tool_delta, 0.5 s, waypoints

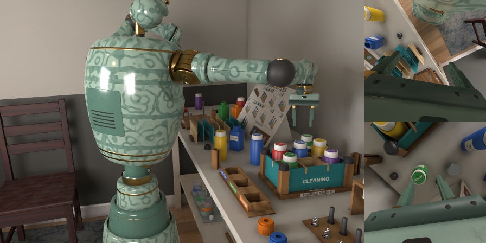R 464 365 1209, -4 99 -14, -96 0 28, 50. L -44 207 1450, 0 100 0, -82 0 57, 110. Base. Camera 1325, -1 27 96, 100 4 0

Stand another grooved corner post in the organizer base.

R560387506522510390500 L500500500 B500500500
